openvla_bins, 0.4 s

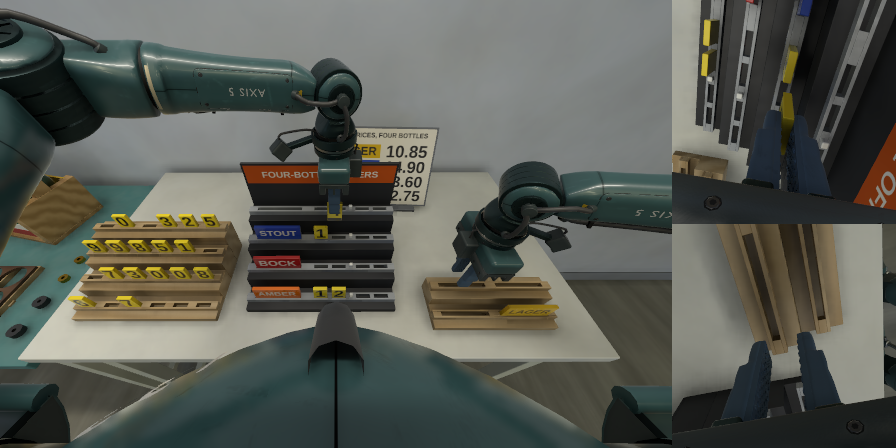R 244 97 464, -2 67 75, 0 75 -67, 22. L -3 -37 471, 0 67 74, 0 -74 67, 7. Base. Head 0 48. Camera 531, 0 -67 -74

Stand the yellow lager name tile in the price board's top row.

202 152 124 128 128 128 51 134 153 154 128 128 128 0 128 128 128 128 128
